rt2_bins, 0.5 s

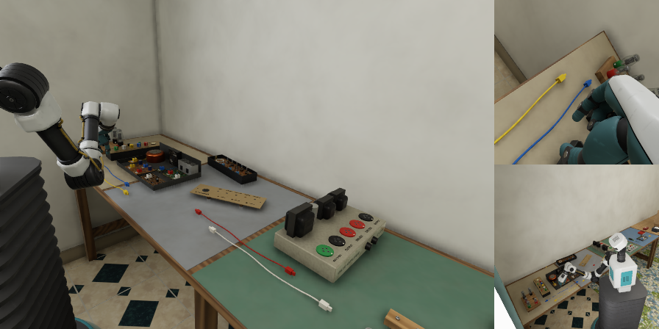R 527 -233 105, 15 -13 -98, 68 73 0, 18, tips 15 24 124, 15 70 125, 7 43 74, -10 40 66, -22 40 59. Base. Camera -784 -542 522, 90 -26 -35, -26 -97 5

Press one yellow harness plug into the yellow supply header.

0 155 159 128 113 109 226 210 128 128 128 128 128 128 128 128 128 128 128 128 128 128 128 128 128 128
